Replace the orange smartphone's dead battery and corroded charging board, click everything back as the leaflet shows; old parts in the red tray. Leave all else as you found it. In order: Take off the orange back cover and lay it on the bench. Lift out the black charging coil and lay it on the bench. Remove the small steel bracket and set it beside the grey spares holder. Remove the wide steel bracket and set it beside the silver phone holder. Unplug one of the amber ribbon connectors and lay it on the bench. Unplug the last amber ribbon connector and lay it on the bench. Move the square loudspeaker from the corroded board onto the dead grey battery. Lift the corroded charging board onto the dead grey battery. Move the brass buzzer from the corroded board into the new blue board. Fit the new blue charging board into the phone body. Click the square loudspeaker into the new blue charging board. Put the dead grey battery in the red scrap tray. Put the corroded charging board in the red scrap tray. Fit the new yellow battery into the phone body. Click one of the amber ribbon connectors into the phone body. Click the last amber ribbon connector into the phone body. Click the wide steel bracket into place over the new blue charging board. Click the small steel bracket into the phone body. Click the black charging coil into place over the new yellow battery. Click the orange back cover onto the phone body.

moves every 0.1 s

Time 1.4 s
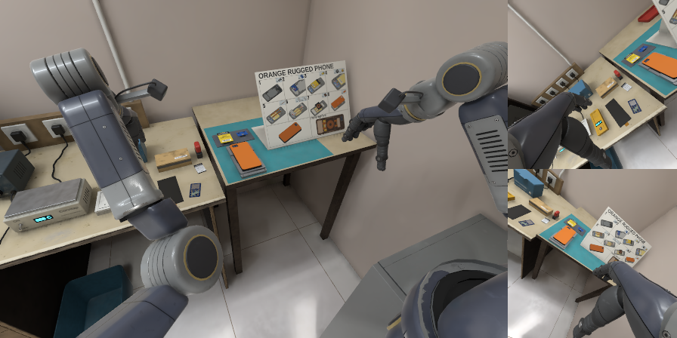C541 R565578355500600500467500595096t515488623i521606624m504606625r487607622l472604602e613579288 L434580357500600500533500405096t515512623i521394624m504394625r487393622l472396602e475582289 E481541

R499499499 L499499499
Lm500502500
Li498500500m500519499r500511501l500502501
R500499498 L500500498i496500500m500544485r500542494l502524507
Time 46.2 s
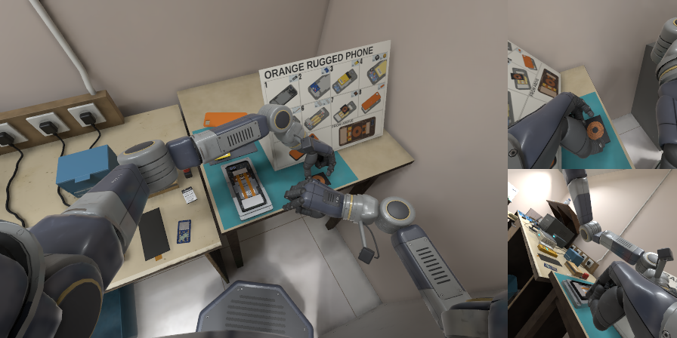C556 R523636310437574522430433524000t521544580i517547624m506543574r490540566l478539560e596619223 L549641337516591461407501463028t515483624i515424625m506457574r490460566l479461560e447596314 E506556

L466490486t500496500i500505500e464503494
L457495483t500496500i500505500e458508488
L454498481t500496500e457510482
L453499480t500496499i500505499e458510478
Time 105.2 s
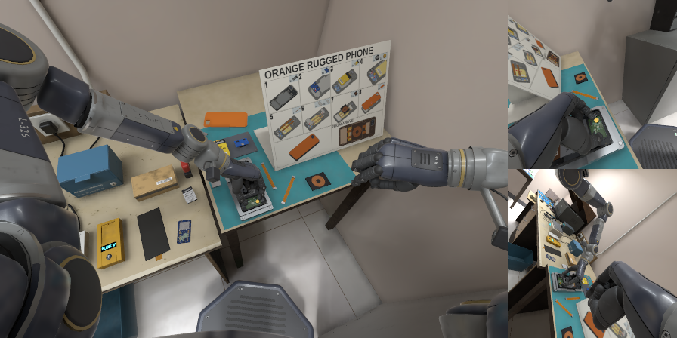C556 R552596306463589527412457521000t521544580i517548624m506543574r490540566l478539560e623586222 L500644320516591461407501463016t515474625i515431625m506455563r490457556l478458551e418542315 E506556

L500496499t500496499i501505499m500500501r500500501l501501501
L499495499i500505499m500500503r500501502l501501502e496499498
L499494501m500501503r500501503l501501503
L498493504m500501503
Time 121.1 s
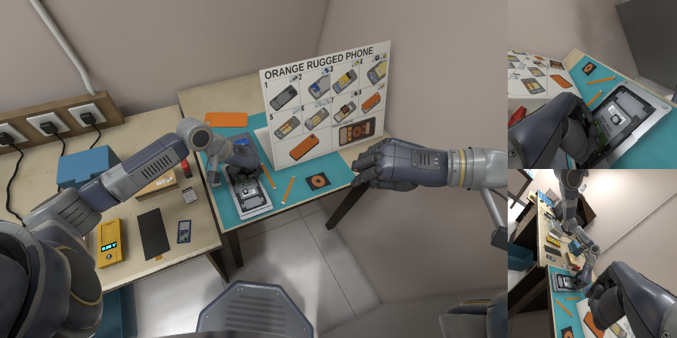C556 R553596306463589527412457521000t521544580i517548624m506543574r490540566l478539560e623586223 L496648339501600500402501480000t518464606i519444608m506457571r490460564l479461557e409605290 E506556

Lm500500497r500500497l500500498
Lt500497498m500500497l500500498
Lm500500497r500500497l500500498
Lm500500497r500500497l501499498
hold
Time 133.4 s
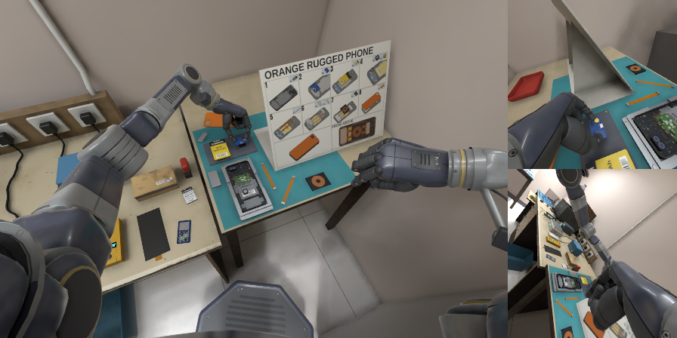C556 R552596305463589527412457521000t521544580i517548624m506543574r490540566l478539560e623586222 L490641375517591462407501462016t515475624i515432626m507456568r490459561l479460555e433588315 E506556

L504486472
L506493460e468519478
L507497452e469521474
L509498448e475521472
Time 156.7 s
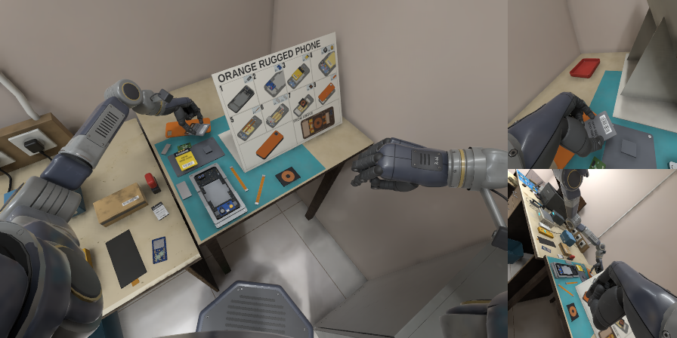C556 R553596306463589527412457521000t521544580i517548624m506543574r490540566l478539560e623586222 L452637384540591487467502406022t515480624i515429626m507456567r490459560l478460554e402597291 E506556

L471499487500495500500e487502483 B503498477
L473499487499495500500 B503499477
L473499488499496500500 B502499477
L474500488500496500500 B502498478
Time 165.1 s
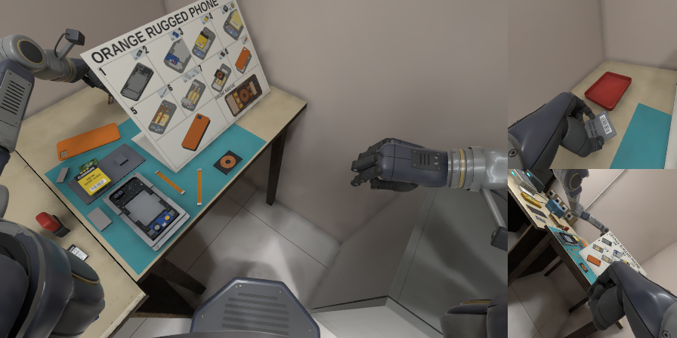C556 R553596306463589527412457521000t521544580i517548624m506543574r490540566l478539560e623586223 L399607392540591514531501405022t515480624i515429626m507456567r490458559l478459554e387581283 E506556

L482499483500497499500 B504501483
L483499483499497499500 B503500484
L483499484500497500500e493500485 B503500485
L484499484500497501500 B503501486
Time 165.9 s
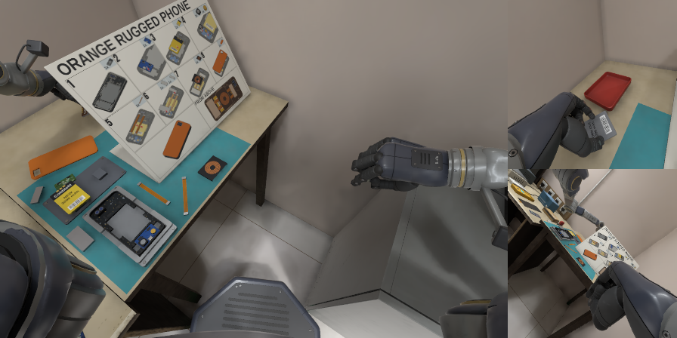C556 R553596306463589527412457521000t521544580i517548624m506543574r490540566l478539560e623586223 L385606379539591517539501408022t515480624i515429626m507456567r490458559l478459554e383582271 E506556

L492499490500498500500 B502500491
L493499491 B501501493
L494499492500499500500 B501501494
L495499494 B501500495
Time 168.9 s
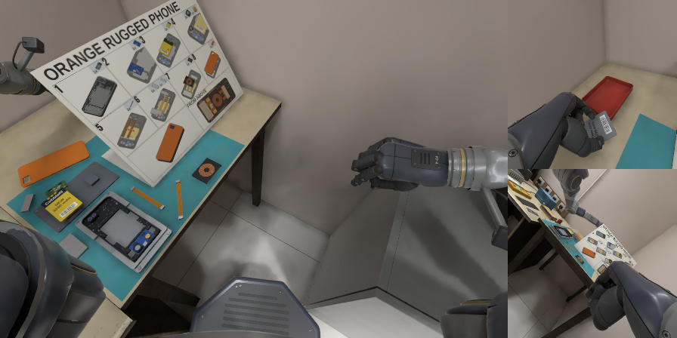C556 R553596306463589527412457521000t521544580i517548624m506543574r490540566l478539560e623586223 L382607384540589521545500411022t515480624i515429626m507456567r490458559l478459554e384582274 E506556

L503499522502497498500
L503499521501497498500
L504499522502497498500e506493518
L504499522502497498500
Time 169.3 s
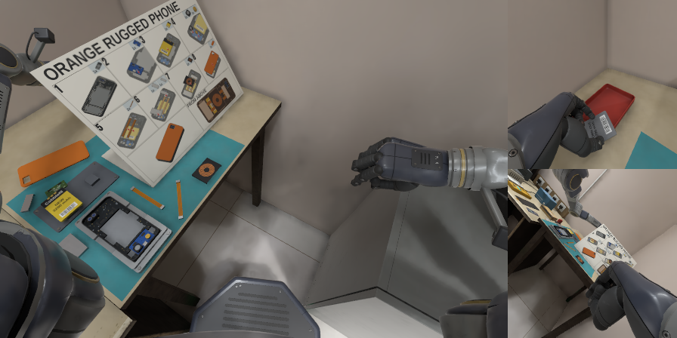C556 R553596306463589527412457521000t521544580i517548624m506543574r490540566l478539560e623586223 L383607393542587524548501412022t515480624i515429626m507456567r490458559l478459554e387580282 E506556

L503499521501496498500m500500501r500501501
L503499521501496498500
L503500522502497498500
L503499522502497499500
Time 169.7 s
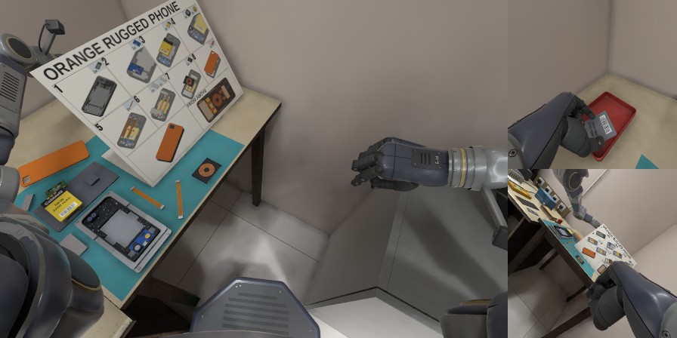C556 R553596306463589527412457521000t521544580i517548624m506543574r490540566l478539560e623586223 L384607404544585528553500415022t515480624i515429626m507456568r490459560l478459554e391578291 E506556

L503499521502497499500
L503499518501497498500
L502499513
L501498507501499500500
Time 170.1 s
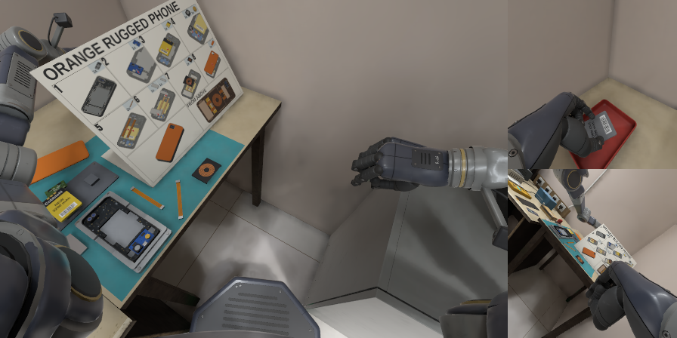C556 R553596306463589527412457521000t521544580i517548624m506543574r490540566l478539560e623586222 L385607411545584530556500417022t515480624i515429626m507456568r490459560l478459554e397575298 E506556

L501499501
hold
hold
L500506499
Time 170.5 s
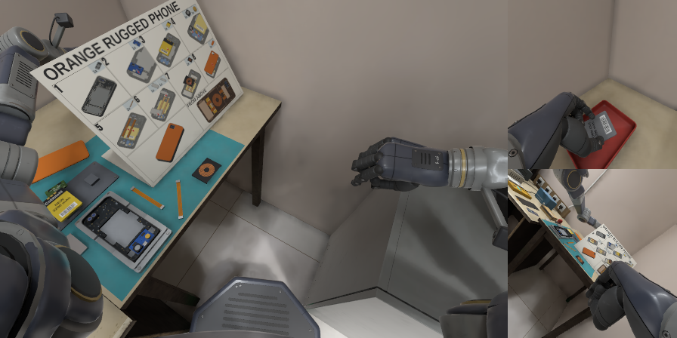C556 R553596306463589527412457521000t521544580i517548624m506543574r490540566l478539560e623586223 L385607412545584531556501417022t515480624i515429626m507456568r490459560l478459554e397575299 E506556

L500513499
L500514499
L501511499
L501509499
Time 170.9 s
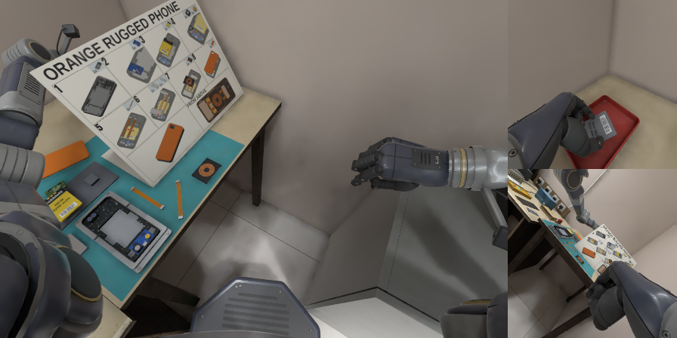C556 R553596306463589527412457521000t521544580i517548624m506543574r490540566l478539560e623586223 L385613412545584531556501417022t515480624i515429626m507456568r490459560l478459554e398578299 E506556

L501508499
L500507499
L500507499
L501505499
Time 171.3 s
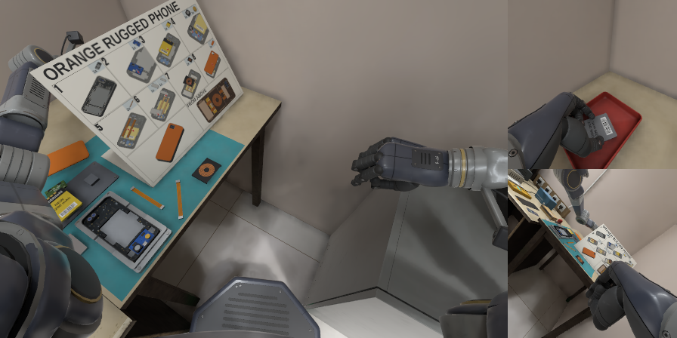C556 R553596306463589527412457521000t521544580i517548624m506543574r490540566l478539560e623586223 L385617412545584531556501417022t515480624i515429626m507456568r490459560l478459554e399579299 E506556

L501503498
L500502498t500495499i500504499
Lt500496499i500504499r500499499
Lt499495499i500505499m500500499l501500499
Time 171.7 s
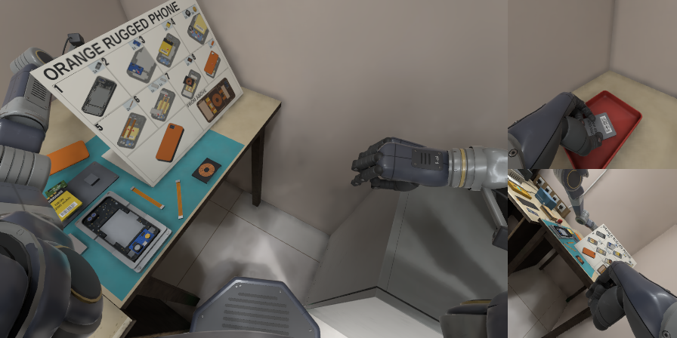C556 R552596306463589527412457521000t521544580i517548624m506543574r490540566l478539560e623586223 L385617412545584531556501417013t516474623i515435624m507456568r490459560l478459554e399580299 E506556

Lt499495499i500505499m500500498r500499498
Ll500500498
L500499499t499499500i501500500m500500501r500501500l501500500
L500498499t499504501i500494501m500499504r500500502l500500502
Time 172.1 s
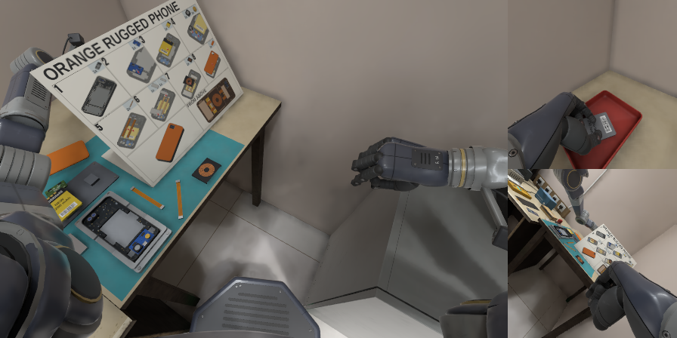C556 R553596306463589527412457521000t521544580i517548624m506543574r490540566l478539560e623586223 L385617412545584531556501417007t516470623i516439624m507456566r490458558l479459553e399580299 E506556

L500496499t498507502i499491502m500500505r500502507l501502506
L501493499t499508502m500500503r500501506
L501487499t499505501m500500502r500501505l500501504e497492500
L500483499t500502500m500500502
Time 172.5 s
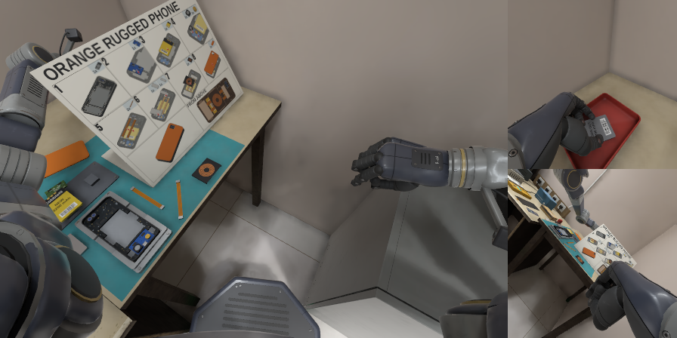C556 R553596306463589527412457521000t521544580i517548624m506543574r490540566l478539560e623586223 L385614412544584531556501417019t515477625i515430626m507456571r490460565l479461559e398578299 E506556

L500481499i500499500l500500501
L501484499m499500502
L501490499m499500502
hold
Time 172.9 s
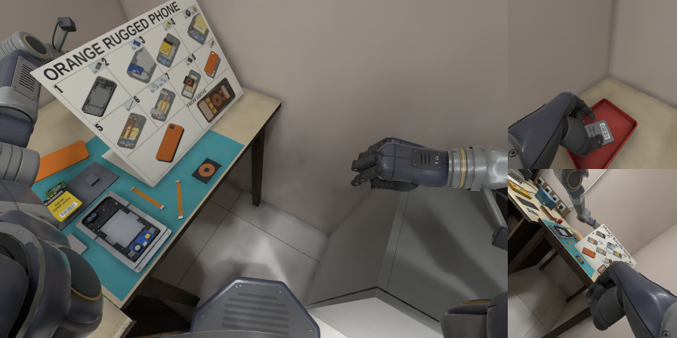C556 R553596306463589527412457521000t521544580i517548624m506543574r490540566l478539560e623586223 L385609412545584531556501417020t515477624i515429626m506456573r490460566l479461559e397576299 E506556

Lm500500502
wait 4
L501499499
hold
hold
hold
L499496490
L497494480500501500500
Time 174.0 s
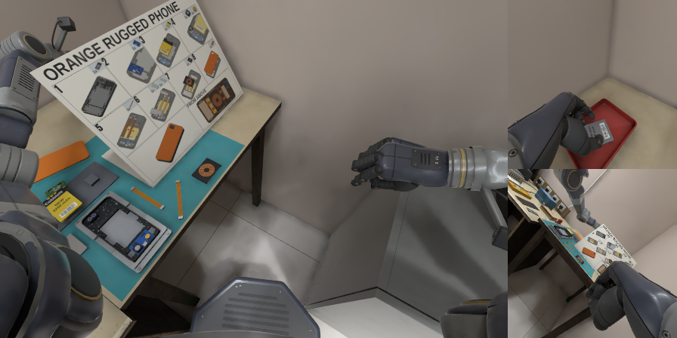C556 R553596306463589527412457521000t521544580i517548624m506543574r490540566l478539560e623586222 L385608411545584531556501417020t515477624i515429626m506456574r490460566l479461559e396576297 E506556

L494495468499504502500
L493498459497508504500e481508468
L492499452497510506500e480508463
L492500448497511506500e482509461
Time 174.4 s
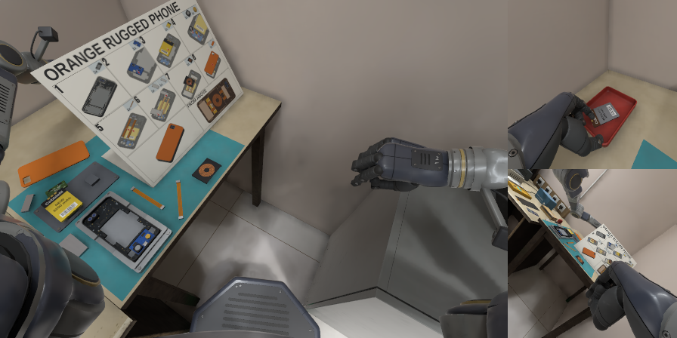C556 R553596306463589527412457521000t521544580i517548624m506543574r490540566l478539560e623586223 L382607394542587524548502412020t515477624i515429626m506456574r490460566l479461559e387580283 E506556

L492499447497512505500e486508462
L492500449497514504500e490507466
L492500454498516502500
L493500458499519500500
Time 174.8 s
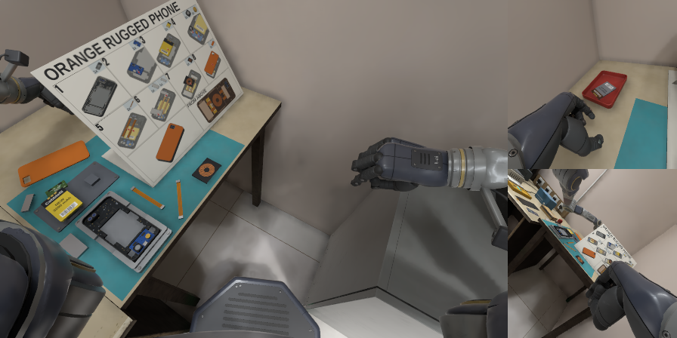C556 R553596306463589527412457521000t521544580i517548624m506543574r490540566l478539560e623586223 L378608372540591513530501404020t515477624i515429626m506456574r490460566l479461559e383584267 E506556

L494500459500520500500
L494500459500519500500
L496500459500519499500e497499485
L498501460500520499500
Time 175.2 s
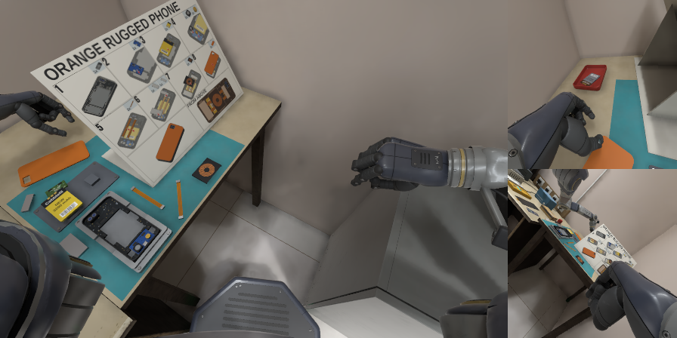C556 R553596306463589527412457521000t521544580i517548624m506543574r490540566l478539560e623586223 L376608354542591502501501400020t515477624i515429626m506456574r490460566l479461559e382586259 E506556

L500501463500520501500
L502501467500519501500
L503501468500519501500
L505501467500519501500
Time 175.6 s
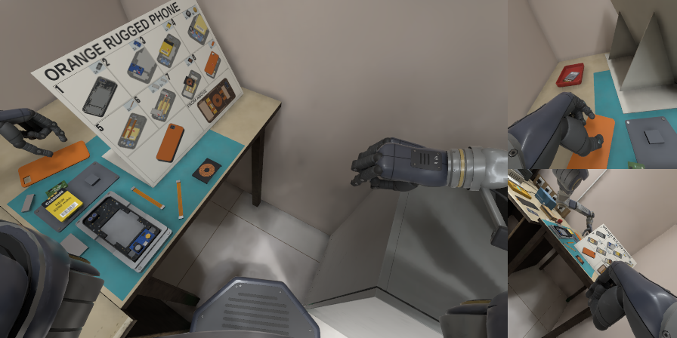C556 R553596306463589527412457521000t521544580i517548624m506543574r490540566l478539560e623586223 L376609339539591490472502404020t515477624i515429626m506456574r490460566l479461559e381587255 E506556

L506501467500519501500e498497489
L507501467500519501500
L508501467500519502500
L508503469500518501500
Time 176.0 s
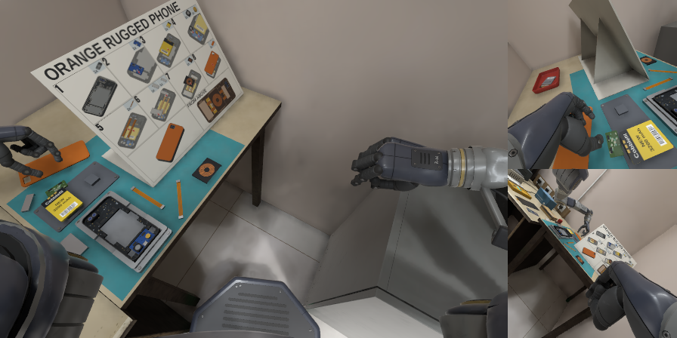C556 R553596306463589527412457521000t521544580i517548624m506543574r490540566l478539560e623586223 L379610324533592480446501416020t515477624i515429626m506456574r490460566l479461559e381586250 E506556

L505505476500514501500
L503507484500509500500
L502510491500505500500
L502512495
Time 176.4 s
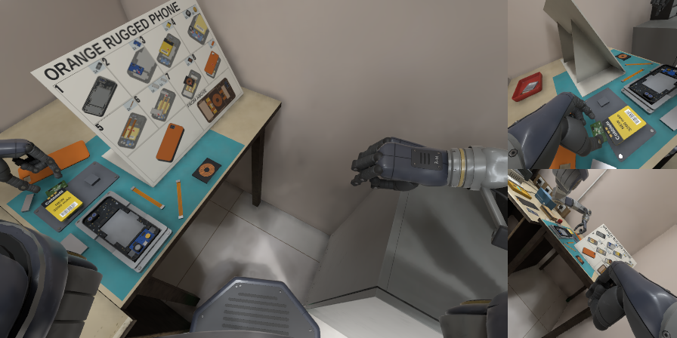C556 R553596306463589527412457521000t521544580i517548624m506543574r490540566l478539560e623586223 L380613316529593476434501425020t515477624i515429626m506456574r490460566l479461559e382589248 E506556

L501508498
hold
hold
hold
L499500500500498500500
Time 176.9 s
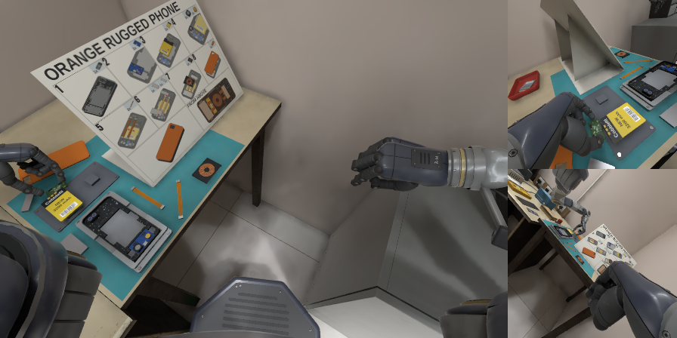C556 R553596306463589527412457521000t521544580i517548624m506543574r490540566l478539560e623586223 L380616316529593476434501425020t515477624i515429626m506456574r490460566l479461559e382590248 E506556

L498502501500496500500
L498505501
L500506500
L500505500
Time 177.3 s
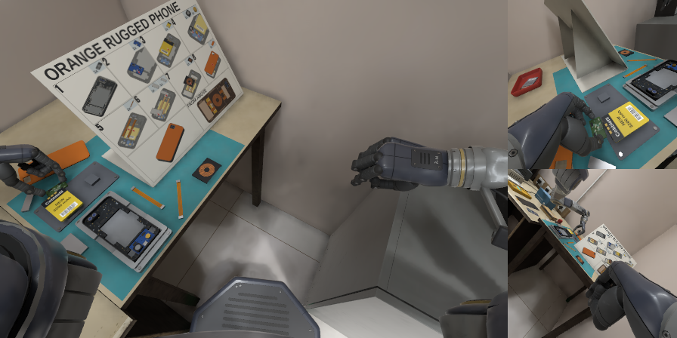C556 R553596306463589527412457521000t521544580i517548624m506543574r490540566l478539560e623586223 L380617316530593477437501423020t515477624i515429626m506456574r490460566l479461559e383591247 E506556

L500503499
L500502499
L500502499
hold
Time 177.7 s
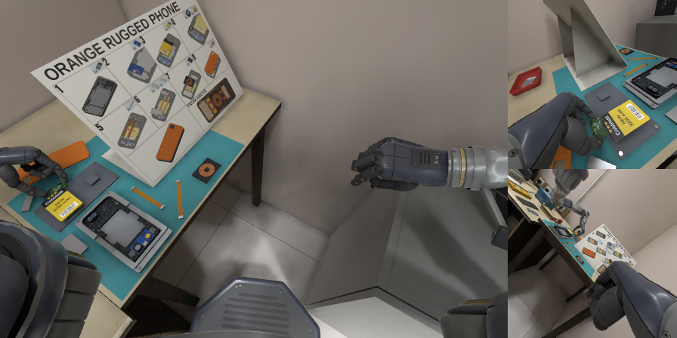C556 R553596306463589527412457521000t521544580i517548624m506543574r490540566l478539560e623586223 L380619317529593477436501423020t515477624i515429626m506456574r490460566l479461559e383591247 E506556

L501501499
hold
hold
Lt500496500i500505499
Li500506500
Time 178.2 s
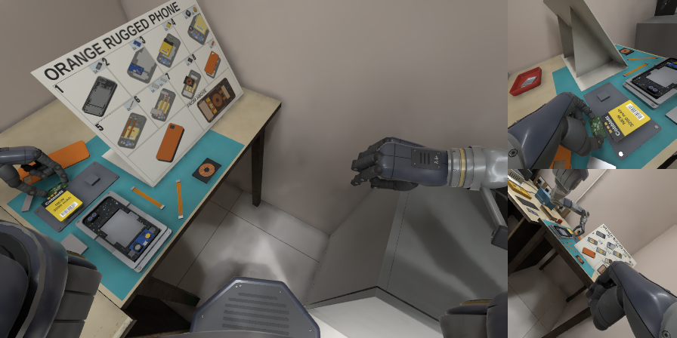C556 R553596306463589527412457521000t521544580i517548624m506543574r490540566l478539560e623586223 L380619317529593477436501423019t515477624i515429626m506456574r490460566l479461559e383591247 E506556

Lt500495500
Lt500496500i500505500
Lt499501500i500506500
Lt500499500i500503500
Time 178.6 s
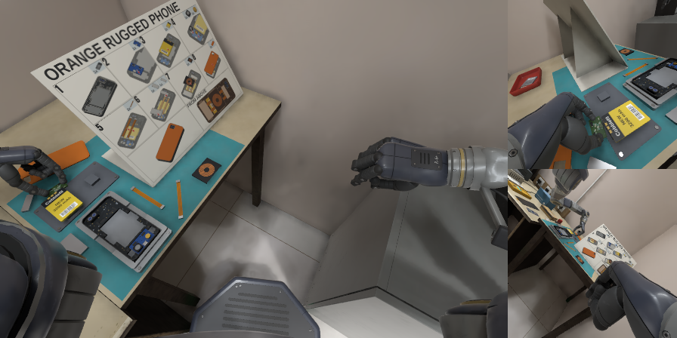C556 R553596306463589527412457521000t521544580i517548624m506543574r490540566l478539560e623586223 L380619317530593477436501423016t515475625i515433626m506456574r490460566l479461559e383591248 E506556

Lt500494499i501507498m500500498r500500499l500500499
Li501507498m500500497r500500497l500500497
hold
Lm500500497r500500497
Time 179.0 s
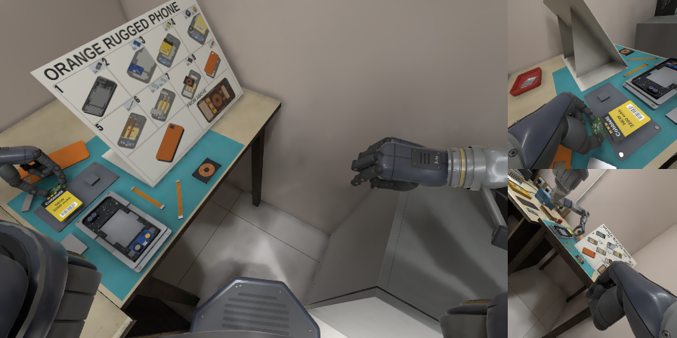C556 R553596306463589527412457521000t521544580i517548624m506543574r490540566l478539560e623586223 L380619317530593477436501423016t515476625i515433626m506456572r490460564l479461557e383591247 E506556

Lm500500497r500500497l501499498
hold
Lm500500497r500499498l500499498
hold
L499501499
L499500499m500500498r499499498l500499499
